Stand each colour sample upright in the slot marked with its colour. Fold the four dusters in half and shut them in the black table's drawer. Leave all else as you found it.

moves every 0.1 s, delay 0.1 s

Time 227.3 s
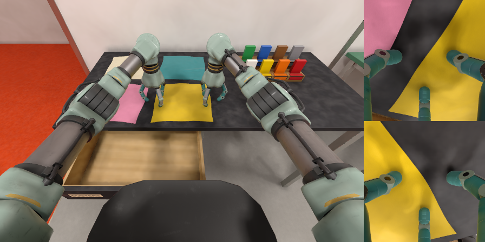C549 R534621389500600500550500413068t500458647i536521646m464521647e558569323 L472621388500600500550500586068t500542647i537479647m464479647e446570323 E500549

R498500497t500505500 Li496503500
R498500497t500505500i496497500m504497500 L501500497t500494500i495502500m505503500
R498500498t500505500i496497500m504497500 L502500498t500494500i495502500
R498500498t500505500i496497500m504497500 Lt500494500i495502500
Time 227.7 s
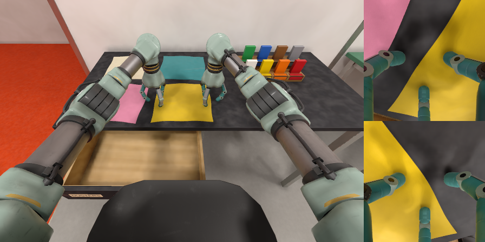C549 R533621389500600500550500413060t500463647i533519647m466521647e558569323 L472621388500600500550500586060t500537647i533482647m466479647e446570323 E500549

R497500498t500505500i496498500m504496500 L502500498t500493499i495503500m505504500
R497500498t500505500i496498500 L502500497t500493499i495503500
Rt500505500i496498500 L503500497t500493499i495503500m505504500
R498500498t500505500i496498500m503495500 Lt500495500i495503500
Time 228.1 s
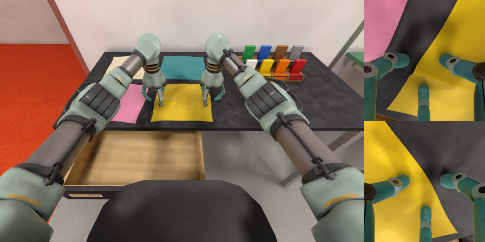C549 R533621389500600500550500414051t500469647i528516646m469521647e557569323 L473621388500600500550500586049t500530647i527484647m469481647e447570323 E500549

R498500498t500505500i496498500m503495500 L503500498t500495500i495503500m505504500
R497500498t500505500i496498500m503495500 Lt500495500i495503500m505505499
Rt500505500i496498500m503495500 L503501498t500495500i495503500
R497500499t500505500i496498500m503495500 Lt500495500i495503500m505506499
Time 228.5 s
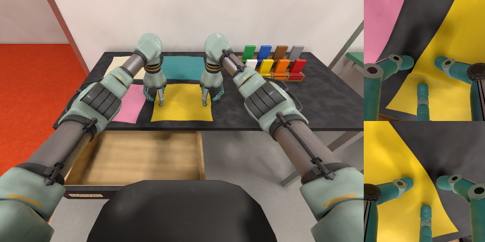C549 R532621389500600500550500414042t500475647i524514646m471520647e557569323 L474621388500600499551500586038t500524647i521488647m473481647e448570323 E500549

Rt500505500i496498500m503495500 L503500498t500495500i495503500
R497500498t500505500i496498500m503495500 Lt500495500i495503500
Rt500505500i496497500m503495500 L503500497t500495500i495503500m504503500
R497500497t500505500i496497500m504494500 Lt500495500i495503500
